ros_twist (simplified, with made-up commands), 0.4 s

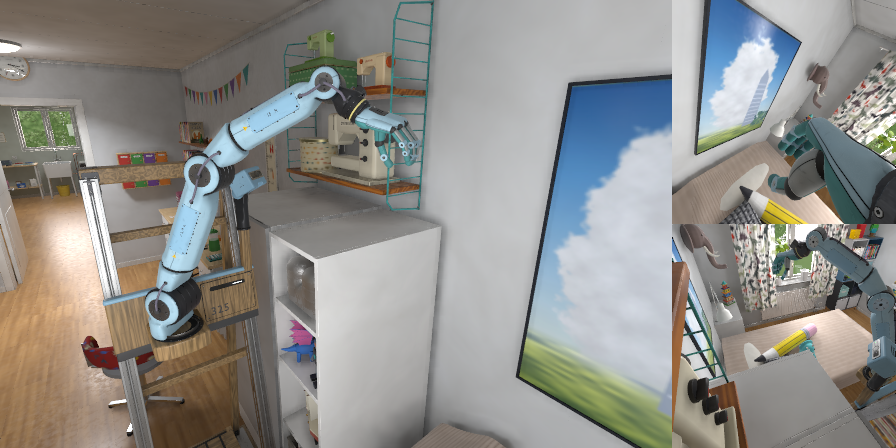R 646 399 1777, 12 30 -95, 88 42 24, 38, tips 15 20 125, 21 73 125, 4 73 125, -12 74 122, -28 78 109. Camera 1221 -193 1867, -78 55 -29, 58 82 0

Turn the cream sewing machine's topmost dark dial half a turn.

twist: {linear: {x: -0.194, y: 0.141, z: 0.045}, angular: {x: 0.37, y: -0.28, z: 0.47}}
gripper: {position: 0.027}
thumb: {thumb_x: 0.000, thumb_y: 0.010, thumb_z: -0.002}
index: {index_x: 0.000, index_y: -0.011, index_z: -0.001}
middle: {middle_x: 0.000, middle_y: -0.005, middle_z: 0.000}
ring: {ring_x: 0.000, ring_y: -0.005, ring_z: 0.000}
little: {little_x: 0.000, little_y: -0.003, little_z: -0.001}
